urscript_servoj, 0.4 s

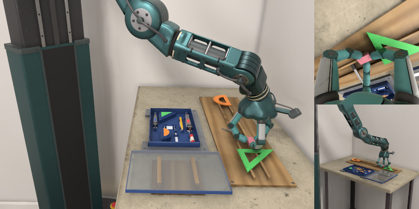R joints -25 25 50 37 -51 116, 484 245 10, 0 0 -100, -32 -95 0, 23, tips 0 -21 137, 16 9 137, -16 9 137. Torso joints 811. Base. Camera 722 -433 427, -60 69 -41, 75 66 2
servoj([-0.4364, 0.4391, 0.8649, 0.6427, -0.8859, 2.0231])
rq_move(216)
set_thumb([0.000, -0.021, 0.137])
set_index([0.016, 0.009, 0.137])
set_middle([-0.016, 0.009, 0.137])
set_torso([0.811])
set_base([0.000, 0.000, 0.0000])

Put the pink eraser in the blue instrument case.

servoj([-0.4366, 0.4331, 0.8891, 0.6338, -0.9003, 2.0373])
rq_move(246)
set_thumb([0.000, -0.016, 0.134])
set_index([0.011, 0.006, 0.133])
set_middle([-0.010, 0.006, 0.132])
